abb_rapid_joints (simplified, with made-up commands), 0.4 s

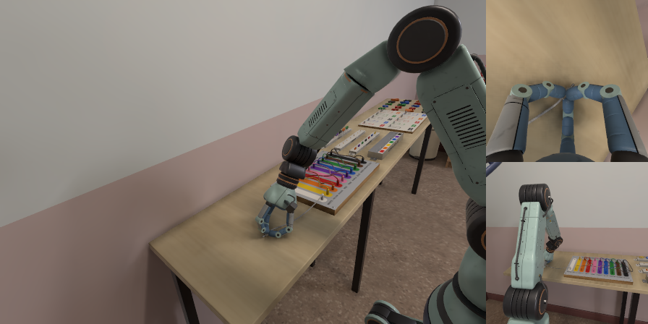R joints -6 11 119 51 39 -55, 418 173 6, 9 52 -85, 93 26 26, 4, tips 0 -11 133, 6 3 130, -9 7 133. Torso joints 87. Base. Camera 53 584 495, 66 -62 -42, -72 -69 -9
MoveAbsJ [-6.1,11.5,119.1,50.9,38.7,-54.9], v10, fine, tool0;
g_MoveTo 3.8;
Set_thumb [0.0,-10.7,133.2];
Set_index [6.5,3.3,130.2];
Set_middle [-9.0,7.4,133.3];
Set_torso [86.8];
Set_base [0.0,0.0,0.0];

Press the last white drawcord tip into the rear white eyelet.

MoveAbsJ [-2.5,6.3,115.2,37.0,47.8,-39.9], v200, fine, tool0;
g_MoveTo 0.0;
Set_thumb [0.0,-4.7,129.2];
Set_index [5.4,3.6,131.4];
Set_middle [-3.0,-0.7,127.3];
Set_base [0.0,0.1,0.0];
